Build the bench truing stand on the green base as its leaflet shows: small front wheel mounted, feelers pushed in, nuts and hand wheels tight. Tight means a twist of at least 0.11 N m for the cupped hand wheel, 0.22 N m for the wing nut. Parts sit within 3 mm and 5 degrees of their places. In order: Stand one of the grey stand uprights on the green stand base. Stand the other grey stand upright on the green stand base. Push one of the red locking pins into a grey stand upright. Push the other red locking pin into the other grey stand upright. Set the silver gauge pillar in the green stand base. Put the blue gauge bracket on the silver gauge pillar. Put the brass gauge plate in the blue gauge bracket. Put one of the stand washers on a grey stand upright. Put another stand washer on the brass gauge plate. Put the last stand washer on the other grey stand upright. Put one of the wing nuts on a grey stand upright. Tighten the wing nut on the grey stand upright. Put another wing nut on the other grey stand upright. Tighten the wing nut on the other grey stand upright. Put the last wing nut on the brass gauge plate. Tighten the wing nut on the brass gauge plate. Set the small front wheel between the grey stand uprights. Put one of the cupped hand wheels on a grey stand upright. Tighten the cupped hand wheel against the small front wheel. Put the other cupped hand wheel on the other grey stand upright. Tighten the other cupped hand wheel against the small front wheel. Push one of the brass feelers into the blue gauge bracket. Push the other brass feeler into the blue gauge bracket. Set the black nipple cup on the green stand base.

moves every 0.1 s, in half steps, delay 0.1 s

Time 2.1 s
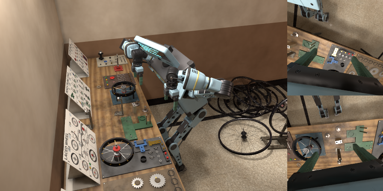C535 R483726614500600499537500407110e459686686 L535723537499600500537501407110e609687524

hold
R500496500e495506496 L500496500
R500484500e489512490 L500484500e502488499
R503470501e486506485 L501470502e502474499
R503458501499500503500e490496485 L503458501499500503500e504462499
R500446500e496484486 L503448501e505452504
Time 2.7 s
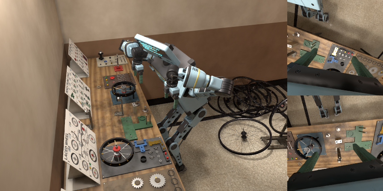C535 R483720614500600499537499407110e458687685 L535718537499600500537501407110e609684524

R500446500e501478490 L503446501e503448505
R503450501500500500500e504472492 L501450502e503448505
R503454501e507468496 L500454500e505450504
R501460502e507468500 L502460499e505452504
R500460500498500501500e507468500 L503460501498500501500e508452504
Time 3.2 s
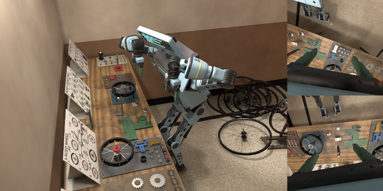C535 R484706614499600499537500407110e458680682 L535704537498600500537501407110e610670525

R500458500e510468501 L501460502e508450504
R501460502e513466501 L501460502e506448506
R501462502e514466500 L500460500e506448506
R500462500e517466501 L500460500e507446507
R500464500e520468501 L500464500e507446507
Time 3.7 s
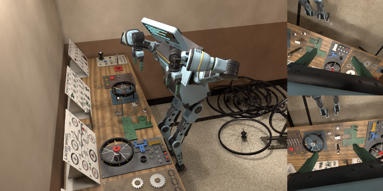C535 R484695614498600498537499407110e461671683 L536692538497600499537500407110e612656526

R499470498e523474502 L499470498e504446507
R496480498502500499500e525478505 L496478498502500499500e500446507
R493494497502500496500e517494501 L493492497501500497500e493462504
R493508497e502510496 L493504497501500497500
hold
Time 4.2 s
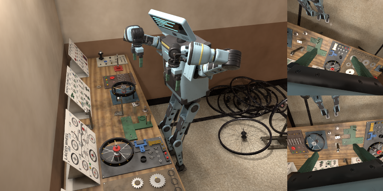C535 R483690614500600499537499407110e467665684 L535687537499600500537500407110e612642528

hold
hold
L504498502500500500500
R496506501500502500460
R483526497501504497460e497500509
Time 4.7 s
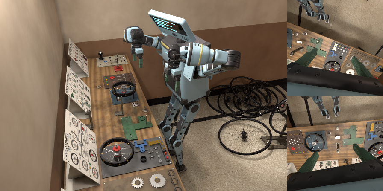C535 R483690613500600499537499407110e466667683 L535687537499600500537501407110e611643528

R472548490501508494460e497496517
R464566485502512492463e498494516
R462568486501512490500e498500511
R466560489500510493500e494514506
R469554489498510494500
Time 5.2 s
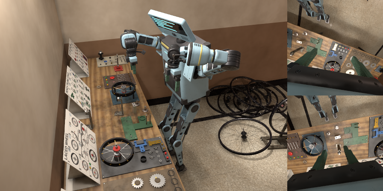C535 R474705610507600500528499404053e465667686 L535687537499600500537501407110e611643528

R466562489500510493500
R465564490502510492500 L500498500
R469556489501510494500
R471552488501510494500
R468556488501510494500
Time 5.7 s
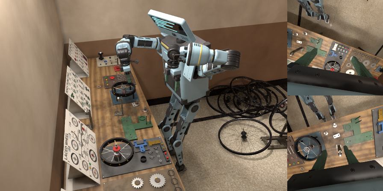C535 R466720608513599500520498402053e463676684 L535687537499600500537501407110e611643528

R466560489501510494500
R467558490501510494500
R466560489503510493500
R462568486502510492500
R464566485502510492500
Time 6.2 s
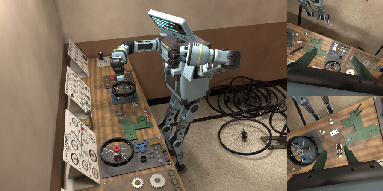C535 R456738604520598501509499400053e463686680 L535687537499600500537501407110e611643528

R472550490501508494500
R484530494502506499500
R492514498
R497504499500500500500
hold
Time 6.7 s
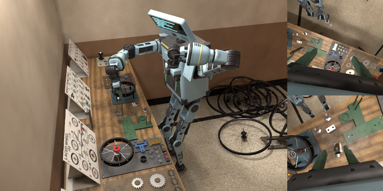C535 R451748602524597501504500400053e465693674 L535687537499600500537501407110e611643528

hold
R500500500
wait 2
R501522497500502500500
R498544494500502500487
R500550493
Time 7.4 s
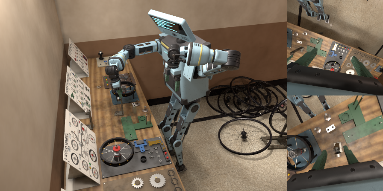C535 R451748602524597501504500400053e465694674 L535687537499600500537501407110e611643528

R499544496498500501500
R500542500
R500536500
R500522500
hold
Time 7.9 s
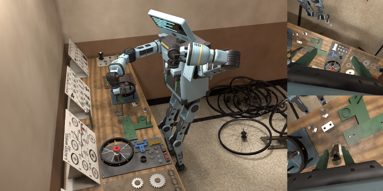C535 R451761601524597500503500400040e466701672 L535687537499600500537501407110e611643528

hold
R500500500500500500460
hold
hold
hold
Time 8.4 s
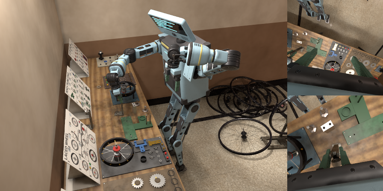C535 R451763601524597500503499400024e466701672 L535687537499600500537501407110e611643528

hold
hold
R500478500
R501458497500502500500
R502444492499510503500
R506444484501520502500
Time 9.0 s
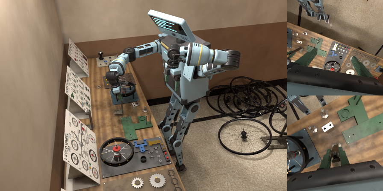C535 R451757600524597500502500400024e466699673 L534687537499600500537501407110e611643528

R509450470502536503500
R510458457502550506500
R514466452502556506500e508472483
R515470454501558504500e510474482
R515476454499558503500e511482481
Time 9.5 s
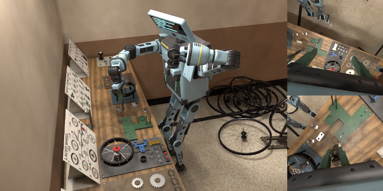C535 R454747591519598493462501408024e467692669 L535687537499600500537501407110e611643528

R513480454499558503500e513486480
R513490458498554501500e511492481
R512494463498548501500e511492483
R509494470498540501500
R509500473497534499500
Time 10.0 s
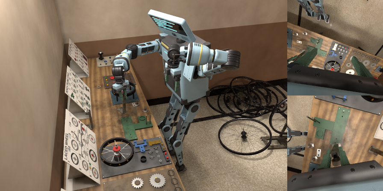C535 R458743579512598484422499437024e470689664 L535687537499600500537501407110e611642528

R511504469497538499500
R512510463496546498500
R511516466496544498500
R510522475498534497500
R506528484499520498500
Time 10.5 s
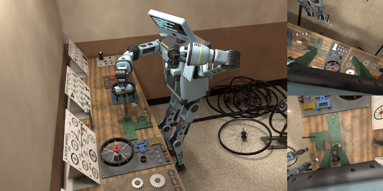C535 R461747571507597477405500470024e473690660 L535687537499600500537501407110e611642528

R501530494500508500500
R500520500
R501508502
hold
hold
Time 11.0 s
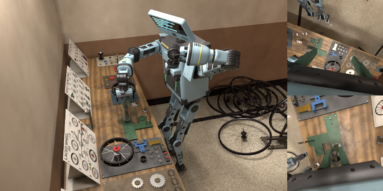C535 R461753569506597476403500476024e474693658 L535687537499600500537501407110e611642528

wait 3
R500500500
R503504501501502502500
R503506501499502503500
R503506501
R500506500
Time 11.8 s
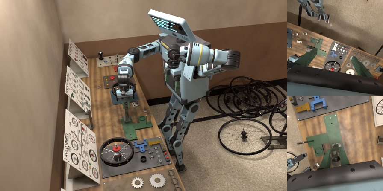C535 R461754569505597476403499477024e474694658 L535687537499600500537501407110e611642528

R500506500
R500506500
R500508500
R500506500
R500506500
